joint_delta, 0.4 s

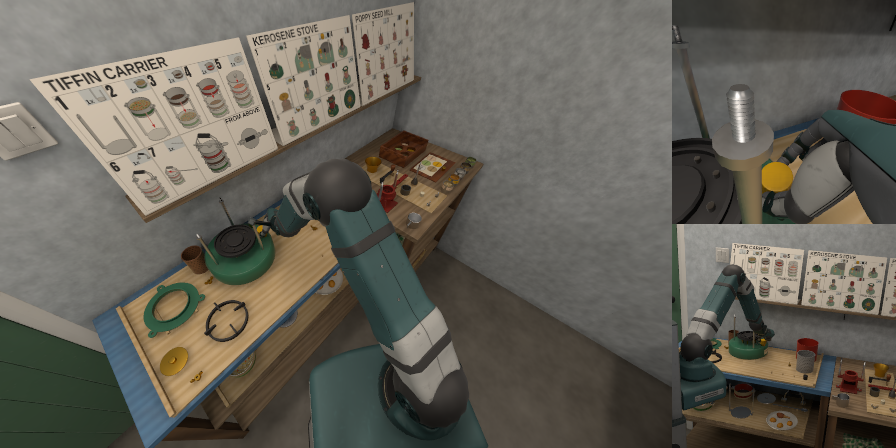R joints -28 41 106 -16 50, 615 338 106, 10 58 -81, 99 -17 0, 18, tips 14 22 124, 16 66 126, 6 45 63. Torso joints 624. Base. Camera 18 161 773, 65 -10 -75, -15 -99 0

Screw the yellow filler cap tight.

R500499500501499501t500498500i500502500m500500500 B500500500
